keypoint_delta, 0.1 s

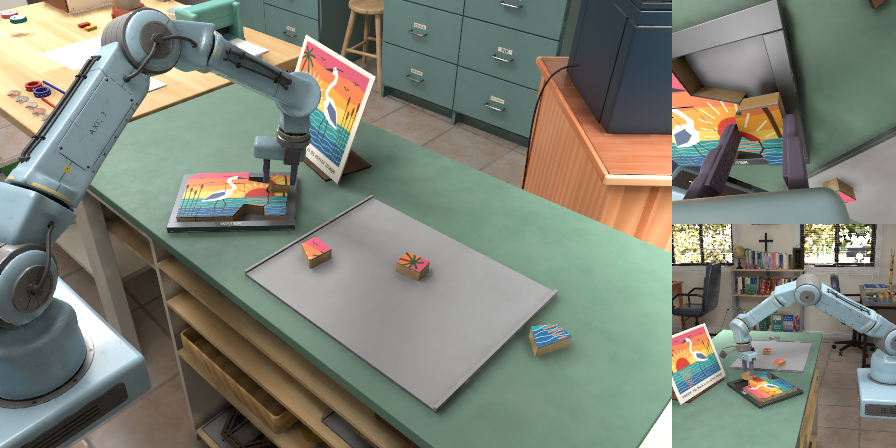R -102 701 1127, -12 99 1, 99 12 2, 44. Base. Camera 754, 0 59 81, 100 1 0

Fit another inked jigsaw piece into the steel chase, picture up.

R495503499509501500491499500 B500500500
